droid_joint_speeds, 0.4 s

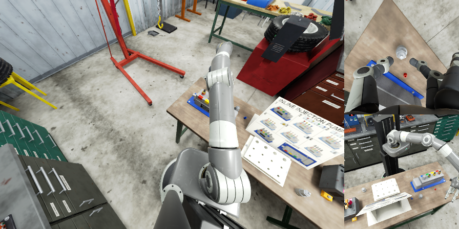R joints -21 70 -34 43 8 87 40, 804 118 96, 0 0 -100, 37 -93 0, 42, tips 0 -34 176, 30 125 157, 0 32 178, -30 125 157. Torso joints 818. Base. Camera 2 180 820, 46 17 -87, 35 -94 0

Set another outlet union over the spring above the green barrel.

[0.01, 0.03, 0.00, -0.03, 0.00, 0.00, 0.01, 0.72, 0.000, 0.000, 0.000, 0.000, 0.000, 0.000, 0.000, 0.000, 0.000, 0.000, 0.000, 0.000, 0.000, 0.000, 0.000, 0.000]
